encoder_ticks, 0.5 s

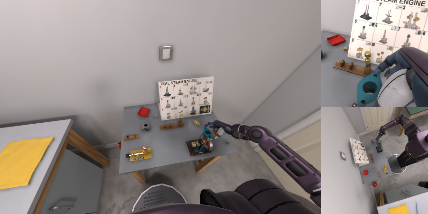R joints -40 59 27 115 93 -43 8, 354 -309 202, 3 60 -80, 100 -3 1, 39, tips 14 5 104, 12 74 105, 5 38 52, -9 36 47, -18 35 43. Torso joints 751. Base. Camera 127 -17 710, 65 -11 -75, -17 -99 0
1589,2717,2359,3360,3110,1560,2136,39,14,5,104,12,74,105,5,38,52,-9,36,47,-18,35,43,751,0,0,2048

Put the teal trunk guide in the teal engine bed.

1600,2716,2333,3350,3098,1571,2131,24,15,25,102,14,56,104,5,37,53,-9,36,47,-18,35,43,751,0,0,2048
